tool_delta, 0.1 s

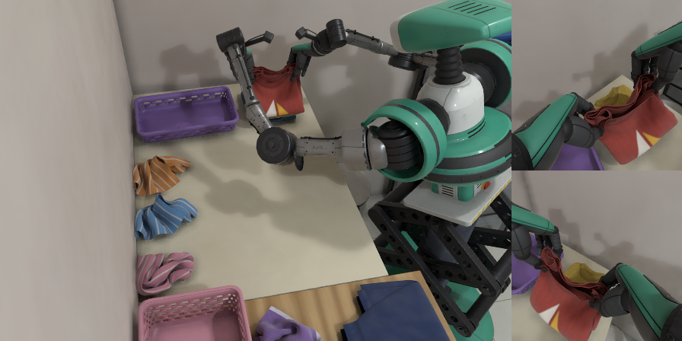R 112 870 1334, -34 93 -17, -37 4 93, 3, tips 13 37 125, 20 54 126, 3 54 127, -13 48 122, -28 49 109. L -12 864 1305, 23 97 -4, 3 -5 -100, 2, tips 17 -41 123, 21 -58 125, 4 -57 125, -12 -52 121, -28 -55 109. Base. Camera 1772, 0 69 72, 100 0 0

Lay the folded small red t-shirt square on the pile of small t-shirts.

R495511505503501501497t505528489i499484493m501490495r500499500l500501500 L497489506497500498498t501483493i500512496m500505498l500500500 B500500500
